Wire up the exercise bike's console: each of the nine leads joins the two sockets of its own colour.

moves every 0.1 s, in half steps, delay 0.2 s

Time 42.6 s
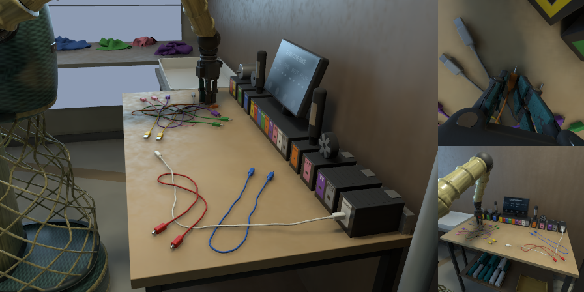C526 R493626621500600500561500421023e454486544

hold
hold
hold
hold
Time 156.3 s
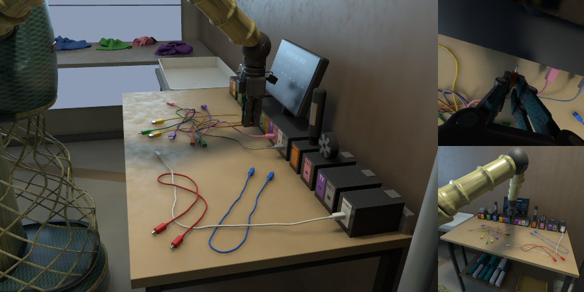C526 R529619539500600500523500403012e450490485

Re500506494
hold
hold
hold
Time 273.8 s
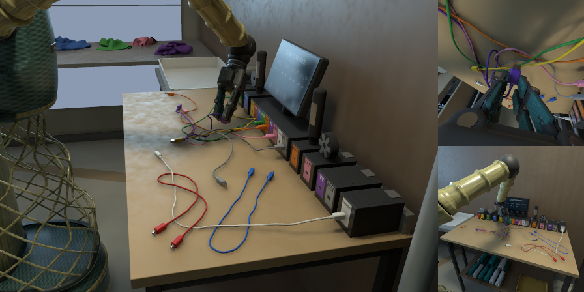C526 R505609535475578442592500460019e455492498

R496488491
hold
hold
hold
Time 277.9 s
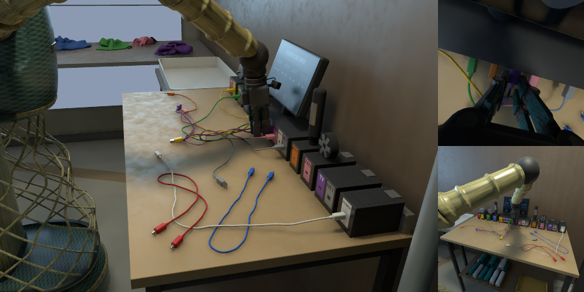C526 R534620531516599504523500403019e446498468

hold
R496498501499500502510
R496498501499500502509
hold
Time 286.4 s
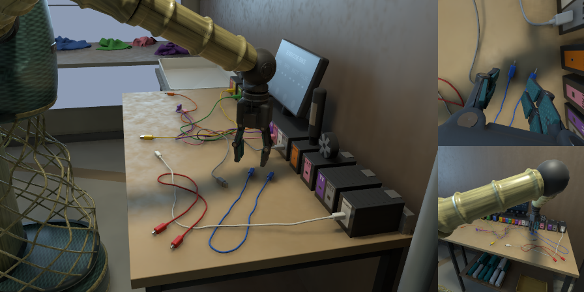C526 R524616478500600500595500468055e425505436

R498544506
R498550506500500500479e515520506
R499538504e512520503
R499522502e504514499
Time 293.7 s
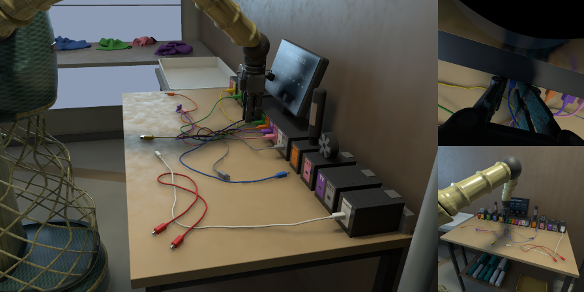C526 R530620560500600500522500403021e455494495

R473444476500498500503e472462464
R468446448500494500508e464462441
R468466415500492500500e458474421
R483486392500492500505e461492413
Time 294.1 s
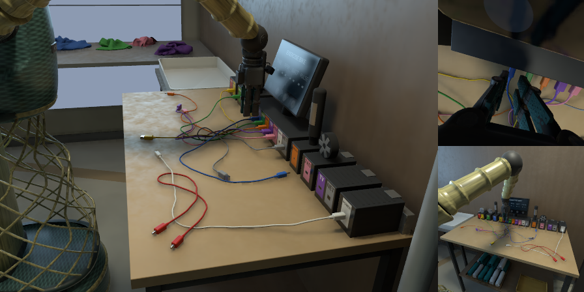C526 R526610556500600500524500403028e449487488

R508496382499492502500e469510420
R529498379499492502505e477522428
R535502381500494500500e482528435
R535504381500494500506e480528441
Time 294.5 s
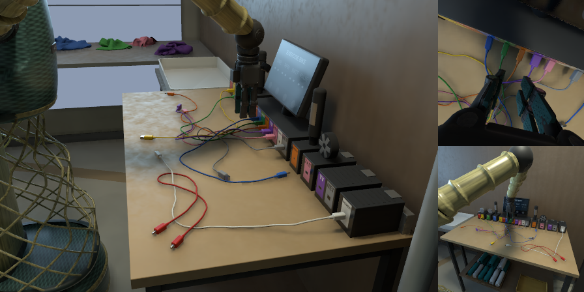C526 R525607533500600500530500405037e442488470

R535502383498492499500e481528446
R535500383498492499505e482530450
R535500383498494499500e483530454
R534506385500494500504e487532462
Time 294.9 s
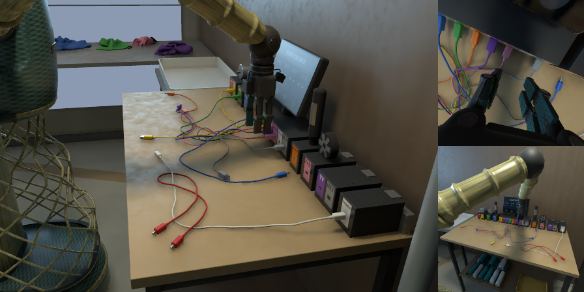C526 R532608507500600500535500406049e438494458

R532514391500494500500e493534469
R525524411498494499500e498536477
R516534444
R509532473
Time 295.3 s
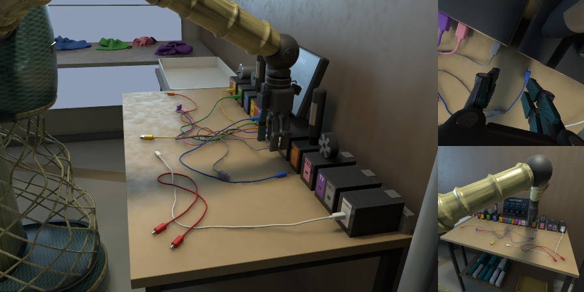C526 R540610482500600501539501408055e436502450

R504518493
R500504500
hold
hold
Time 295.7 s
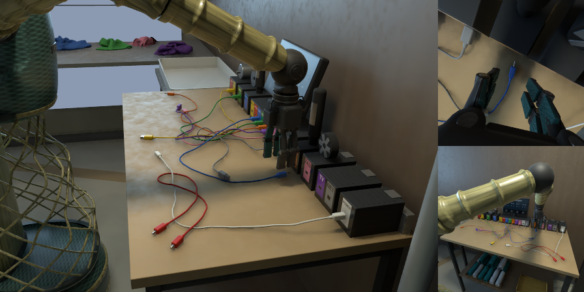C526 R541616476500600500540500408055e437505450

hold
R499510502500498500470
R499524502500494500468
R498540501500494500500
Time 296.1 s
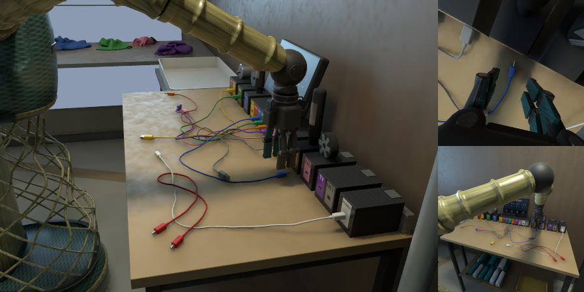C526 R541616476500600500540500409055e437505450

R498546501500494500500
R498538501
R499522502
hold
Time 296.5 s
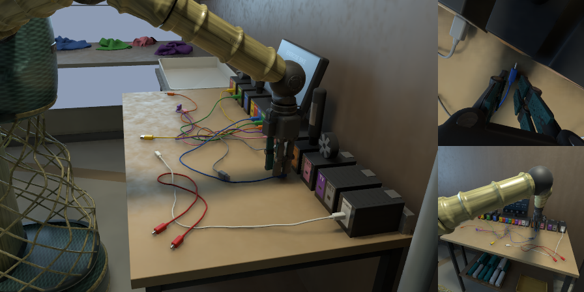C526 R541625476500600500545500410023e440509451

hold
R499498502500500500477
hold
hold
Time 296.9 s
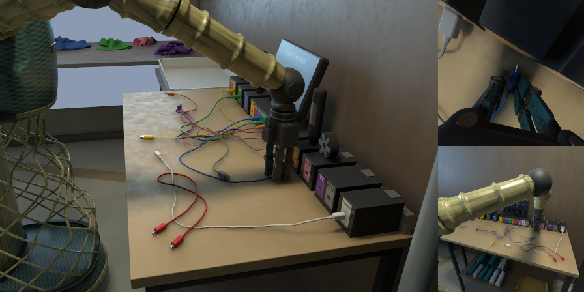C526 R541626476500600500545500410023e440510451

hold
hold
hold
R499486489
R498468475e483494479
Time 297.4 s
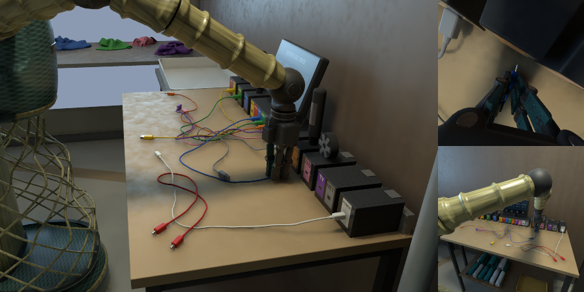C526 R541627477500600500545500410012e440510452

R496442453
R496426437
R498414427
R500410428500502500500e464478470
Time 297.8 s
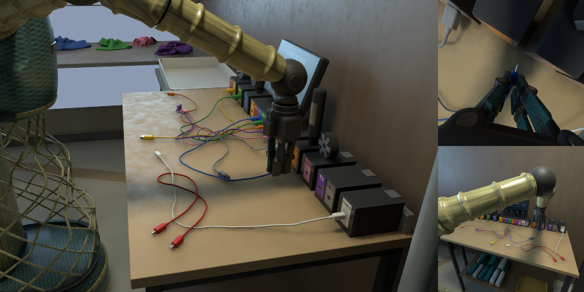C526 R541616467500600500545500410012e434507446

R502406428e467478475
R504406431500504500500e477478484
R507404434498506501500e480478491
R507406442498506501500e485482494
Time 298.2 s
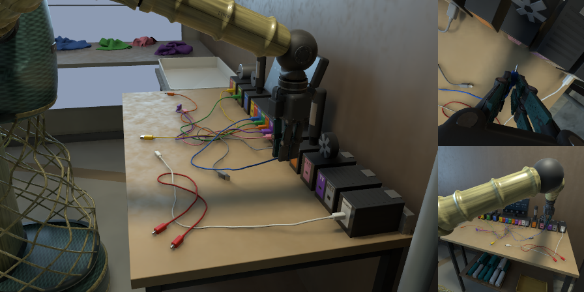C526 R541596451501600501543501410012e427502440

R503414466498506499500
R497426497500506500500
R487452544499506502500
R480476586498504501500
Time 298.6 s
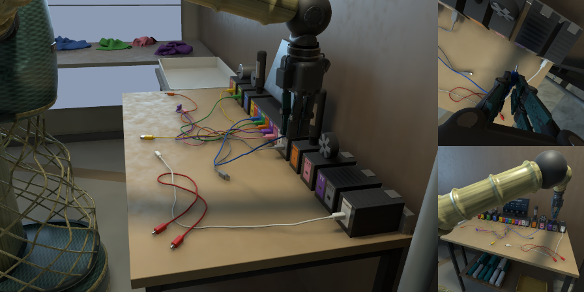C526 R542578443500600501539500408012e424497439

R474496609498504499500e493470511
R472502615e497476512
R473506613502502501500e502478517
R475508613502504501500e509476523
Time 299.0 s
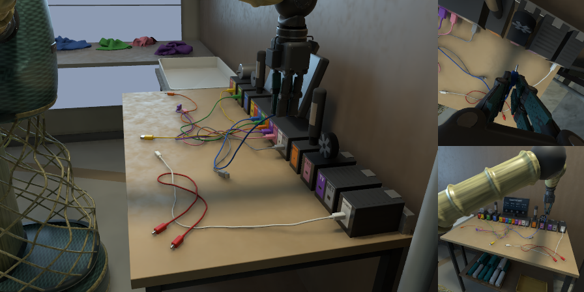C526 R537576464501600499536499407012e422490442

R474508615e512478526
R474506615502502501500e513476530
R472506615502502501500e516478535
R474506615500504500500e519478540
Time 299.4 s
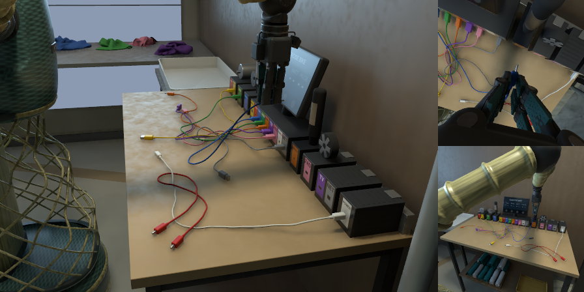C526 R531578488500600500534500406012e424484448

R475508613e521478545
R474508615502502501500e523478547
R472508615502504501500e522480549
R473506613e523480554
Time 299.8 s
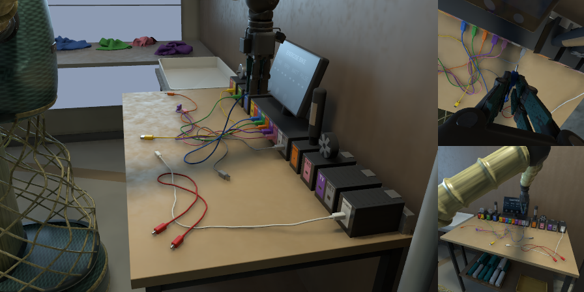C526 R526580513500600499532499405012e429479457

R473506613500502500500e524482558
R474506615502502501500e526482560
R474508615502504501500e527484565
R475512613e528488569
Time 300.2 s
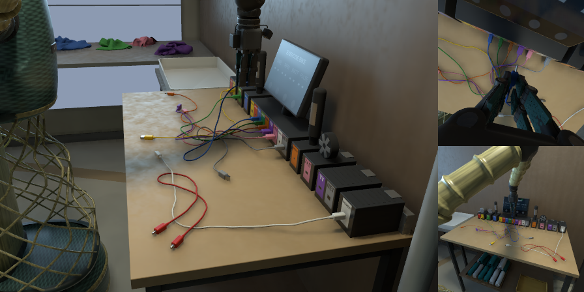C526 R520581537500600500530499404012e434474470

R477524614500502500500e530494574
R481536613500504500500e535502579
R485552612e541514583
R490564609502504501500e542524585
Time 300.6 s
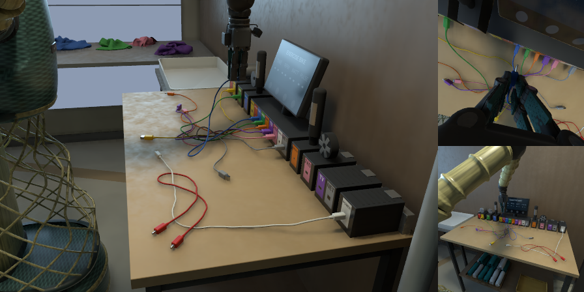C526 R515586562500600499527499404012e441473487

R494574604502504499500e543532588
R495580600502504499500e541538589
R499582591502504499500e538544584
R505580576e537552574
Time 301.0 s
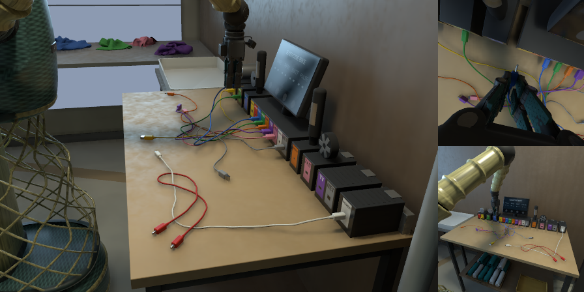C526 R514602584500600500524500403012e450479507

R511572546500502500500e529550549
R514558518
R512534503
R504514499
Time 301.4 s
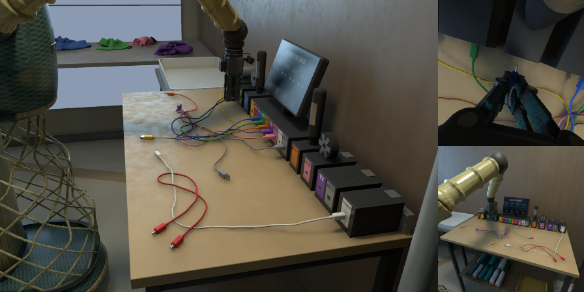C526 R516617596499600499523499403012e457490519

R500504500
hold
hold
hold
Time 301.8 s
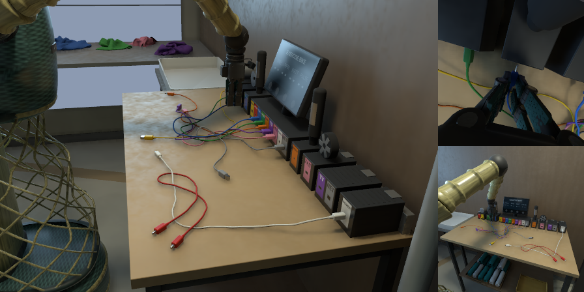C526 R516619596500600500523500403012e457491520

hold
hold
hold
R501500498
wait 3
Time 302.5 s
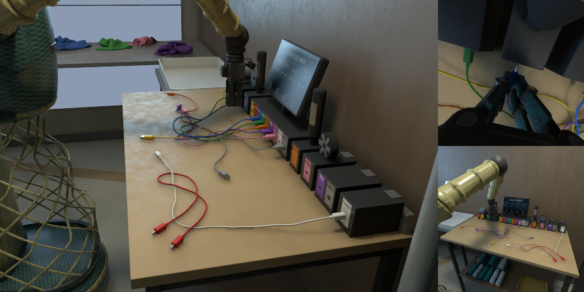C526 R516619595500600500523500403012e457491519

R501500502
R505498503
R508498502
R510500503
R512500503
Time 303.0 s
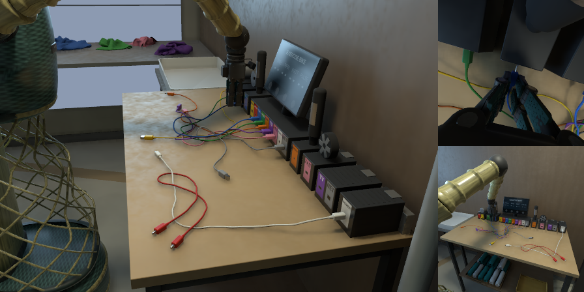C526 R517619596500600500523500403012e458492520

R511500505
R512500503
hold
hold
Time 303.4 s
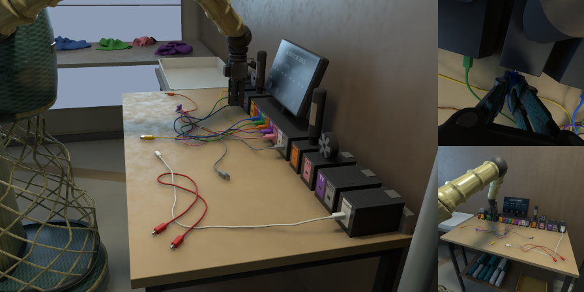C526 R519619596500600499523500403012e458493521

hold
R510500501
R518500503
R522500504
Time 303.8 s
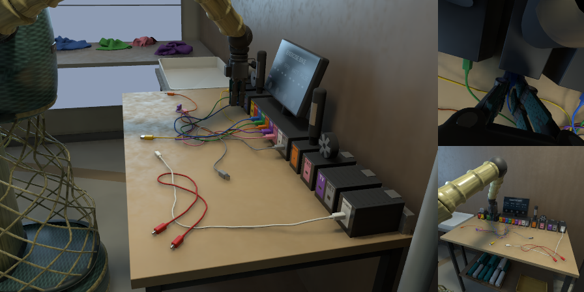C526 R520619596500600500523500403012e458493521

R524500504
hold
hold
R508502500e500500492
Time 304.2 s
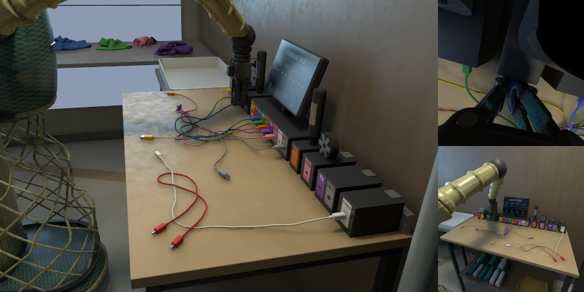C526 R521619597498600499523500403012e459495522

R501500498
R499500498
hold
hold
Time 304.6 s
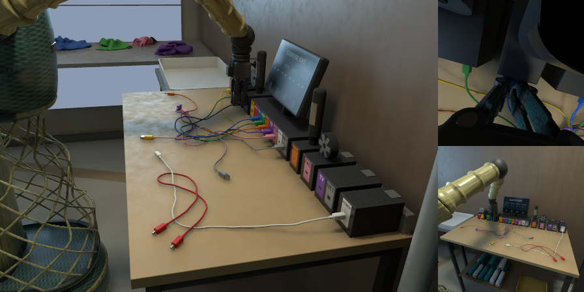C526 R521619597499600500523500403012e459494521

R500500500501502498510
R500500500501502498509
R498500499500500500500
hold
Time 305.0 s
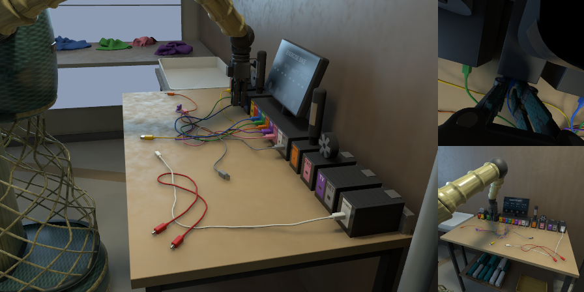C526 R521619597500600500522500403022e459494521

R498490499
R496476499
R483460502500490500500
R464448505500474500500
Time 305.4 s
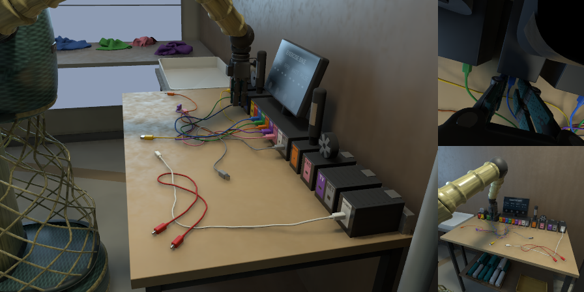C526 R521617596500600500523500403021e458492520

R444454510500454500505e483466471
R426470516500432500500e488478468
R419488526500420500508e494492476
R424494538500416500500e498500491
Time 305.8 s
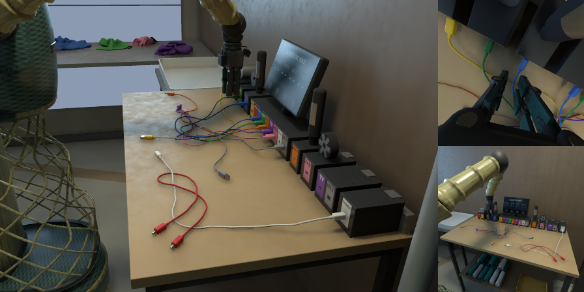C526 R507608599501600500560500420029e455485515

R432498548499414502504e505510503
R436500556499414502500e509516513
R437502560499416502504e510518517
R439502561500416500500e511520521
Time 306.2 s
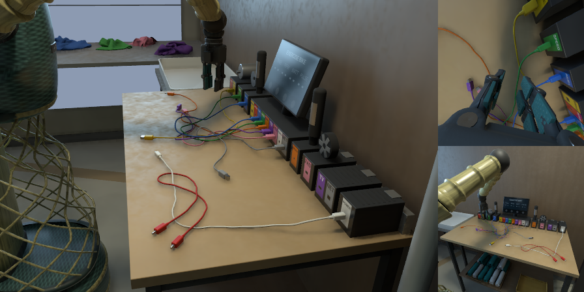C526 R494607608500600500593500464034e455487515

R439502561500416500504e510520525
R439500561502416501500e511522528
R439502561501414502504e511522530
R439502559499414502500e510520534
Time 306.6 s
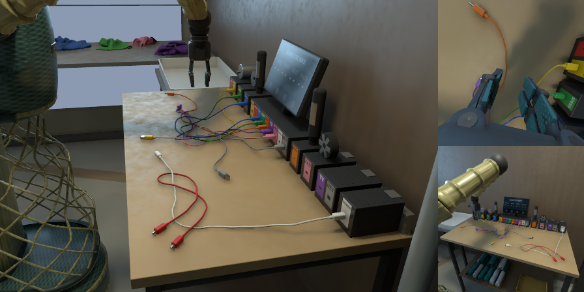C526 R481608621501600500596499527043e457491520

R439502559500416500504e509524535
R439500561502416501500e509524537
R439506559502418501504e510526542
R440514557500420500500e508528548
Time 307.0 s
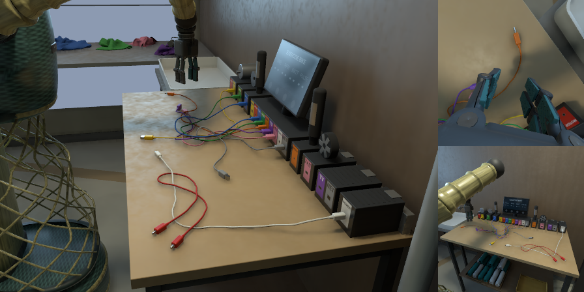C526 R468608634500600500561500579051e459495529

R450524549500436500500e507528545
R466534535500464500500e507530537
R481534518502486501500
R492522508502496501500
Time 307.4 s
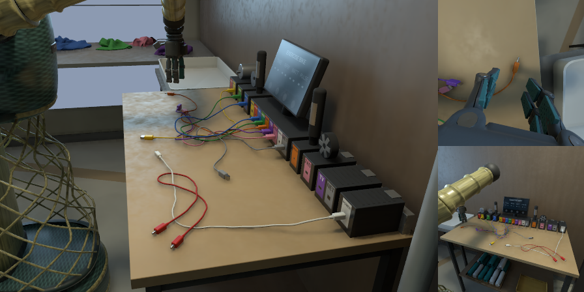C526 R457613645501600500519500598055e461501538

R498508501
R500500500500500500500
hold
R500500500
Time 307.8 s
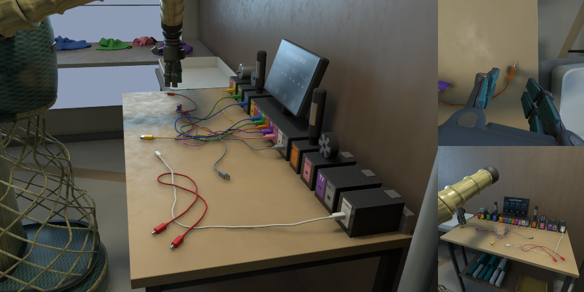C526 R456616646500600500517500598055e461503540

hold
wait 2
R500512500500502500470
R501528498500504500468
R501544498500504500500
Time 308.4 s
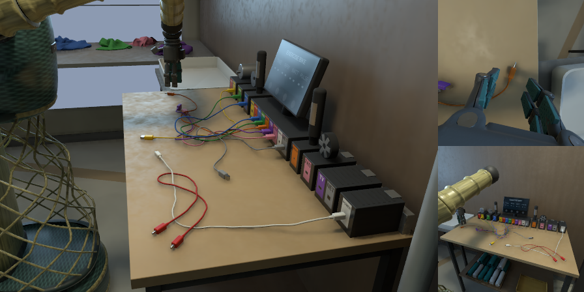C526 R456616646500600500518500598055e461504540

R502550499500504500500e508530510
R501540498e507526506
R498524499e504518507
R498510501
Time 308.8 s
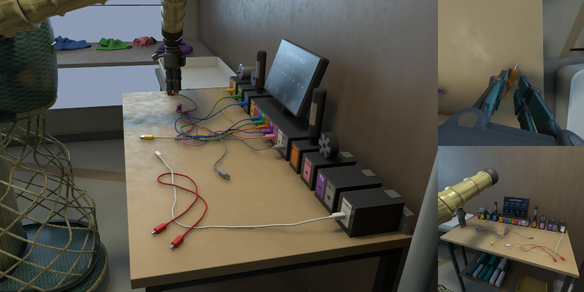C526 R457626645500600500520500598023e463509542

hold
R500502500
R500502500500500500477
hold
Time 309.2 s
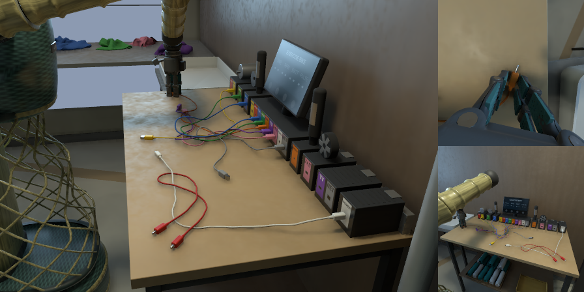C526 R456628645500600500520500598023e463510542

hold
hold
hold
hold
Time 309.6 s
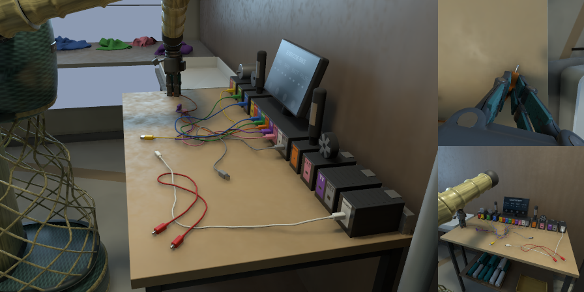C526 R457628645500600500520500598012e463510542

R513498505500512500500
R528496513500526500500
R552490524500546500500
R574486534500566500500e497506526
R589482538500578500500e497508528
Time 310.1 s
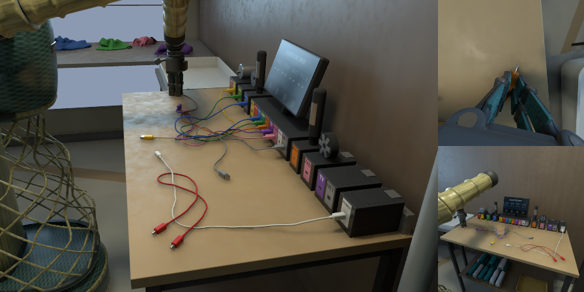C526 R461627647500600500533500594012e463509545

R593480539500584500500e494504538
R583468532501588498500e491490533
R566456523501588498500e489476526
R547442508501586498500e486460515
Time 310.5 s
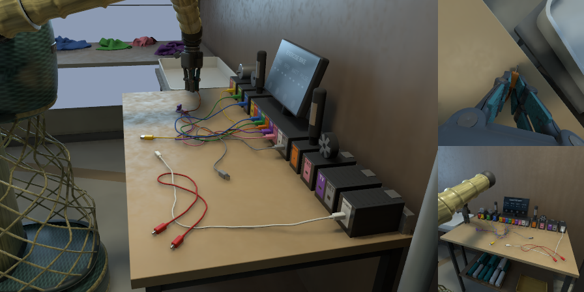C526 R480623655499600500581501559012e462510551

R534430496500588500500e483446504
R521424489500588500500e478436496
R515418483498586499500e475430493
R515418475498586499500e474428487
